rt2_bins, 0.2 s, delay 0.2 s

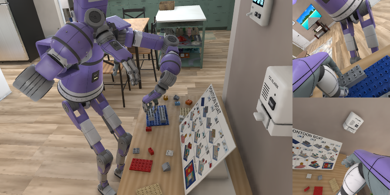R 444 -153 420, 0 0 -100, 100 0 0, 96, tips 15 -12 123, 21 106 124, 4 106 125, -13 107 122. L 348 94 70, 7 -7 -100, 74 67 0, 15, tips 15 -26 125, 15 -67 125, 6 -45 63, -10 -43 56. Base. Camera 964 -657 761, -55 65 -52, 79 61 -7

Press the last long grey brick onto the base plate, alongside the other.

0 128 128 128 128 128 128 0 128 128 128 128 128 128 128 128 128 128 128 128 127 130 117 130 129 126 255 128 128 128 128 128 128 128 128 128 128 128 128 128 128 128
